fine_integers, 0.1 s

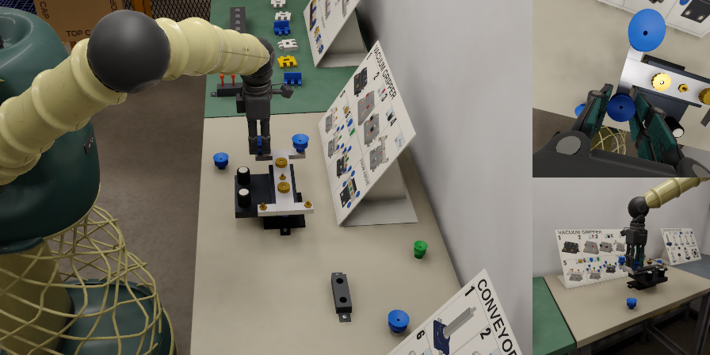R 602 54 148, 0 0 -100, 11 -99 0, 38. Camera 728 -1095 1017, -7 76 -65, 100 7 -3
60164,5436,14787,-31349,-1780,17,3809

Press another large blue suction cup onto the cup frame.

60117,5330,14171,-31373,-1771,8,2830
